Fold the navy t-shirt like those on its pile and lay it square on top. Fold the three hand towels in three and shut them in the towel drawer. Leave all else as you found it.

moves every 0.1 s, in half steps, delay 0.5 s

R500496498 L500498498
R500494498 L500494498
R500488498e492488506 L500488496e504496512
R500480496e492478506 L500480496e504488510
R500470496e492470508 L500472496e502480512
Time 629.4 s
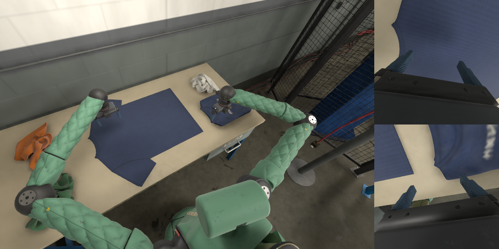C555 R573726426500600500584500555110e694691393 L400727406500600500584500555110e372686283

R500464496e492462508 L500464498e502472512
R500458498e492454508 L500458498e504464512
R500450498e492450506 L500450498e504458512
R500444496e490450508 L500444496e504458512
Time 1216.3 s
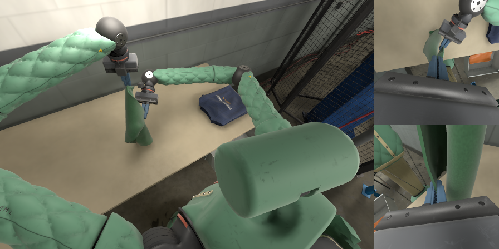C555 R461678379492543410400500509003e591649436 L450627384501600509599498514002e375588279

R513492524506508500500 L494494504500484502500
R515490530508510498500 L492492504502480502500
R515488536508512498500 L490492506502478500500
R515486539508514498500e522484501 L488492508500474500500
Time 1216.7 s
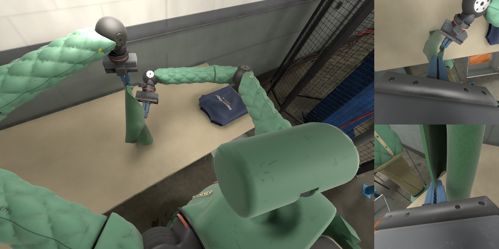C555 R461678381491543410401500510003e593649436 L450627384500600508598498517002e375588279

R515484543510516498500e524478501 L486494508500472500500
R515482541510516498500e522478501 L486494510502470500500
R515480543510516498500e524478501 L482494511502470500500
R515478543510516498500e520476501 L482494511500470502500
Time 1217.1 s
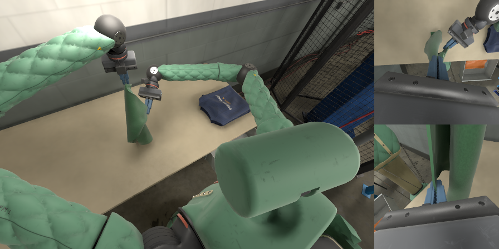C555 R464677387486548413401501516003e597646437 L448626386499600509595499530002e376586279

R513478542510514498500 L484494511500470502500
R511476540510514498500 L484494511502470500500e504496514
R509474540510516498500 L482494511502470500500
R509474542514516496500 L480496511502468500500
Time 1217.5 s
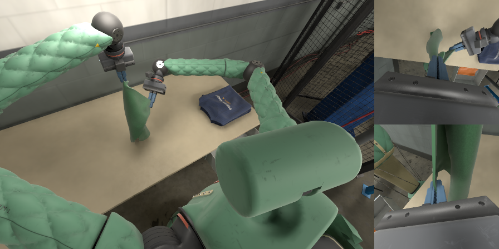C555 R467674396477553419404501527003e605641437 L444625388497600509587498549002e376584279

R509476540518516493500 L480500513504468498500
R507470542520518493500 L478498515504466498500
R507468542520518493500 L478500513504466498500
R505466542520518493500 L478500515506466498500
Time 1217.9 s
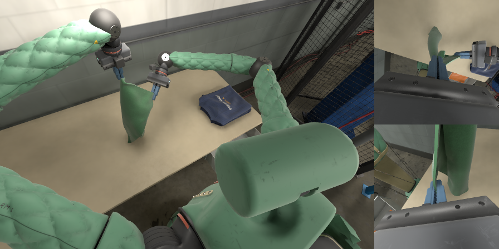C555 R469669406470559425407500537003e612635437 L441624391495599509574498567002e377583279

R505464542520516493500 L478500515506466498500e504502512
R505462540520516491500 L476500515504466498500e504500514
R503458542520518491500 L476500515504466498500e505502516
R501460538520518493500 L479502517506466498500
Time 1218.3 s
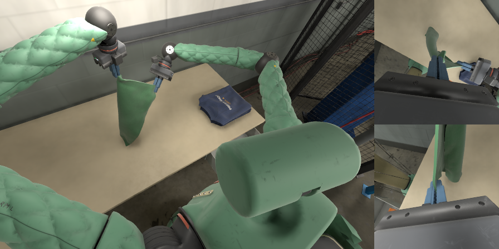C555 R471664415464569437413499549003e617627436 L436625395494599509556496583002e377583280

R501458538522518493500e484458497 L479504517506466498500
R499458534522516491500e484450495 L479502517504466498500
R497458532520516491500 L479500517504466498500
R495460528520516491500 L481500517506468498500
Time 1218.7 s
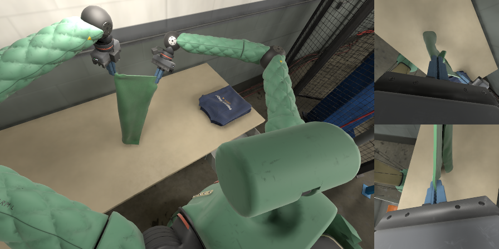C555 R472657424462579452419496558003e619618436 L431626399493599511534492594002e378582280

R493462528520514489500 L480502515506470498500
R493460528520514487500 L480502515506472498500
R493460528518514487500 L481500517508472498500
R493462524518514487500e458456493 L482500515508472498500
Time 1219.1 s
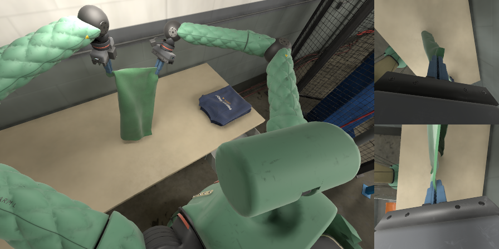C555 R472649433462587469426491567003e620607434 L427627403492599512509489599002e378582281

R495460524520514487500 L482502515506472498500
R495458522520514487500 L482502515506474498500
R493460522520514487500 L485502517506474498500e509502522
R493464520518512487500 L486500514506474498500
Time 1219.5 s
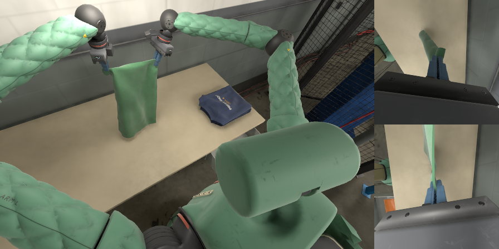C555 R471641440467593486433487573003e616597433 L422628407491599514487485598002e378582282

R493462518516510489500 L486500514506476498500
R494468514514510492500 L488500512504480498500
R494472512512510492500 L490500510504482498500
R496478510510508494500e464482493 L494500506504486500500
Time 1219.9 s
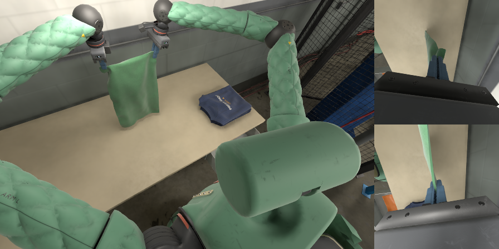C555 R469633445475597501439484577003e610587430 L418629411489598517468481593002e379582283

R498482506508506496500 L496498504502488500500
R500484502506504498500 L498496502502492500500
R500490500
L500498498500498500500
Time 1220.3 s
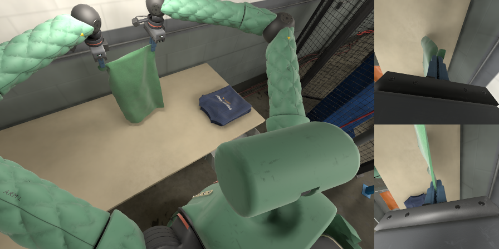C555 R468627450483598513443480580003e604580428 L416630414488598518453479585002e380581284

hold
hold
hold
hold
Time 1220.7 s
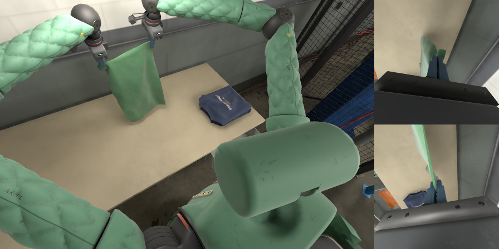C555 R467624451487597518445478581003e601575426 L414630416488597519446477581002e380581285

hold
hold
hold
hold
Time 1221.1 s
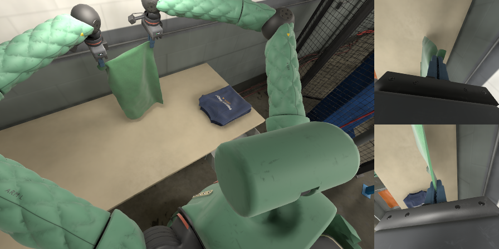C555 R466624451487597518445478581003e600575426 L414630416488597519446478581002e380582285

hold
hold
hold
hold
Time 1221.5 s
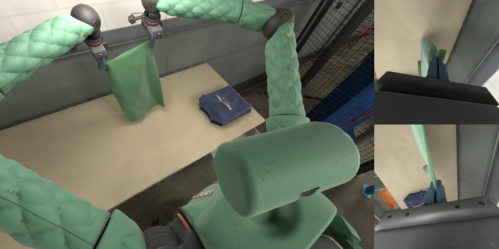C555 R466624451487597518445478581003e600575426 L414630416488597519446478581002e380582285

hold
hold
hold
hold
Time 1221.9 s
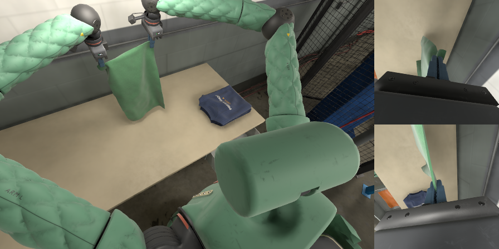C555 R466624451487597518445478581003e600575426 L414630416488597519446478581002e380582285

hold
hold
hold
hold
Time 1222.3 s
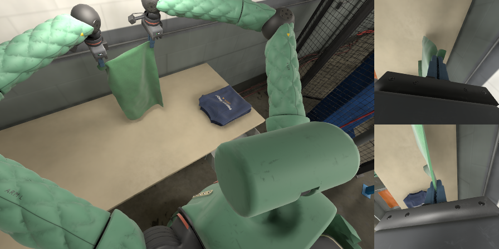C555 R466624451487597518445478581003e600575426 L414630416488597519446478581002e380582285

hold
hold
hold
hold
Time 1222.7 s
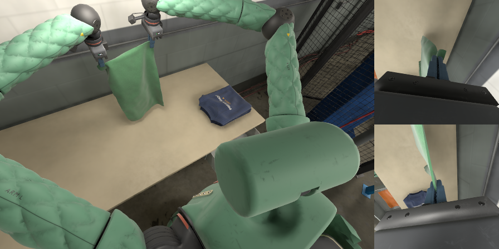C555 R466624451487597518445478581003e600575426 L414630416488597519446478581002e380582285

hold
hold
hold
hold
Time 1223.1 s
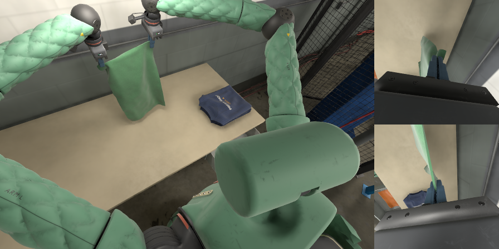C555 R466624451487597518445478581003e600575426 L414630416488597519446478581002e380582285

hold
hold
hold
hold
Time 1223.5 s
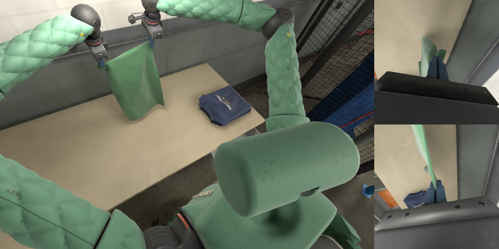C555 R466624451487597518445478581003e600575426 L414630416488597519446478581002e380582285

hold
hold
hold
hold
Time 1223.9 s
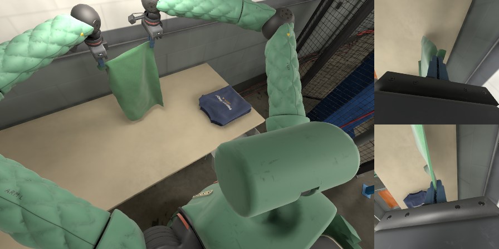C555 R466624451487597518445478581003e600575426 L414630416488597519446478581002e380582285

hold
hold
R500496502502500500500 L498496502
R498498508 L496494506
R492500514 L490494512502498502500
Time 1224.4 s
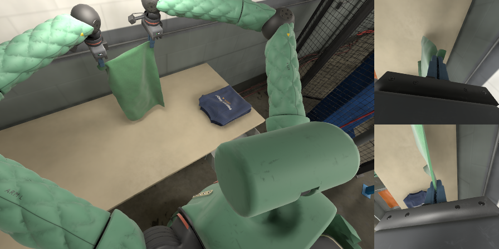C555 R466624451487597518445478581003e600575426 L414630416488597519446478581002e380582285

R489502518502500502500 L489492518
R487506518504502502500 L487492520504498504500
R491512516506502504500 L489496518
R496524506e482516507 L496510506504500502500
R506538494e490520508 L506528494
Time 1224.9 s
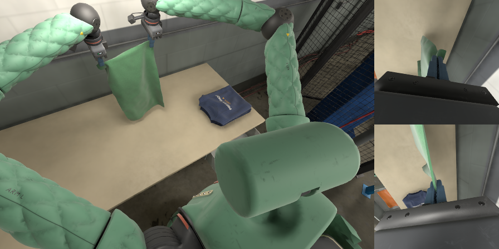C555 R466624453487597519445477580003e600575426 L414629417488597519446478581002e380582286

R513550480e496528512 L513548480
R519562473e502534514 L519566471
R521562469e502532512 L521564469
R523560465e504530512 L523560467
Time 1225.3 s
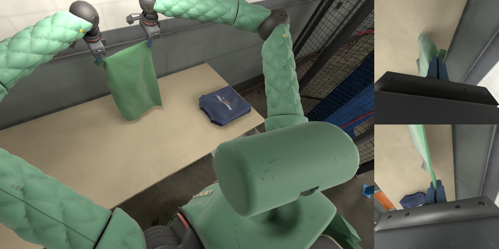C555 R463627457486597521446474580003e597577427 L411629422486597521446475580002e381582288

R527554461e506526510 L525556463
R529552459 L529554457
R530552455 L530552453
R532552451 L532552451e492522496
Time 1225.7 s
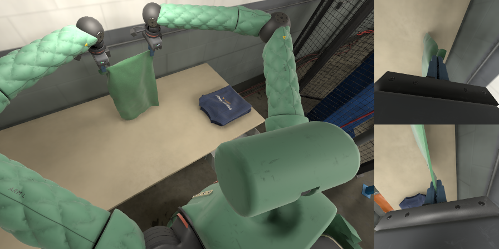C555 R466639453486596522446474580003e600580428 L413641418485597522446474580002e379586286

R534552449 L534552449
R536552449 L536550449
R536550449e510522506 L536552447
R534550447e508520506 L534550447
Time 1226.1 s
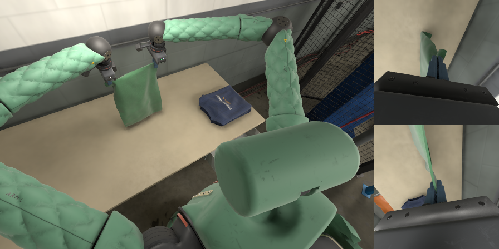C555 R471651445486596522446474580003e605584429 L419654410485596522446474580002e375590282

R534548447e506522506 L534548447
R534548447e506526508 L534548449
R536552449e506528508 L534552449
R534550453e500524506 L532550451
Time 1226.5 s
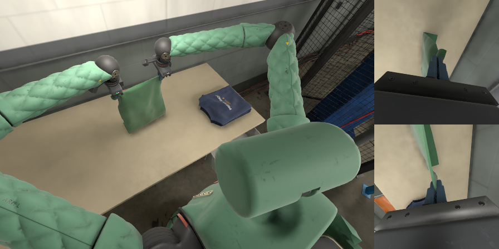C555 R477662436485596522446474580003e610588431 L425664401485596522446474580002e373594278

R532550453498500498500 L532550453498500500500
R532552451 L532552451496500498500
R530552453498500498500 L532552453e498526510
R530550455498500498500 L530550455498498498500e496524506
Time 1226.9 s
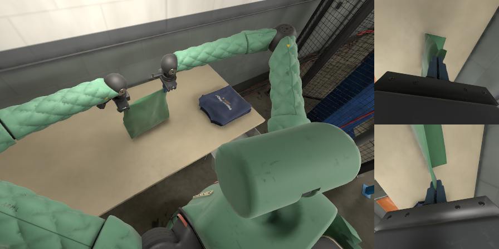C555 R485674423485596522446474580003e615591431 L433677388485597522446474580002e371598275

R532550453496500498500 L532550453498498498500e498528510
R530548455 L530548453498500498500
R530548455498500498500 L530548455496500498500
R530550453498500498500 L530550455
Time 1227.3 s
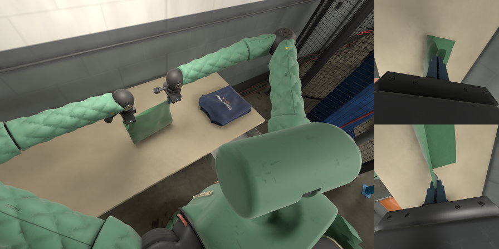C555 R492686414486597521446475580003e617596432 L440688378486597520446475580002e369603273

R530550455496502498500e490528506 L530550455498500498500
R530550455 L530550453498500496500
R529546457498500498500 L528546455496500496500e500528510
R529544459498500498500 L527544459
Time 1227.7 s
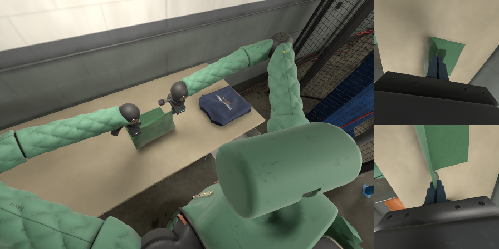C555 R498696405487597519445477581003e617601433 L445698370487597519446477581002e368607274

R525536463498500498500 L523536465
R521530469 L521530469498498498500
R515522477498500500500 L515524475
R513520480 L513520480
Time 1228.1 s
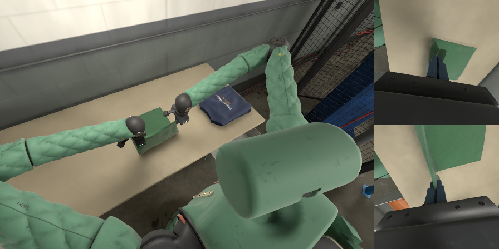C555 R504708395489598517445480581003e617606434 L452710360489598517445480581002e367614274

R508512488 L510512486498500500500
R506506492 L506506492
hold
hold
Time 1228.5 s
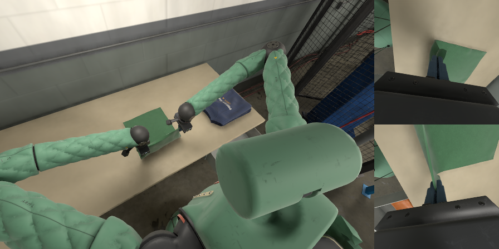C555 R509716388490598516445481581003e616612435 L457718353490598515445482581002e367619275

hold
hold
hold
hold
